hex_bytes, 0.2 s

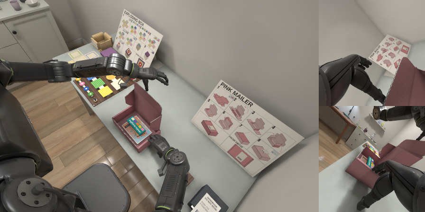R 22 793 293, -17 95 25, -55 -31 77, 81, tips 13 -11 103, 18 89 104, 4 91 105, -11 90 102, -24 88 86. L 18 566 499, 42 91 3, -90 42 -7, 81, tips 12 10 103, 18 -89 104, 4 -89 105, -11 -90 102, -23 -85 87. Base. Camera 858, 4 82 57, 100 -5 0

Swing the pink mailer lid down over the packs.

7FF7FB7FF8008008000008008008008008008008008008008008008008008008008197E8806800800800000800800800800800800800800800800800800800800800800800800
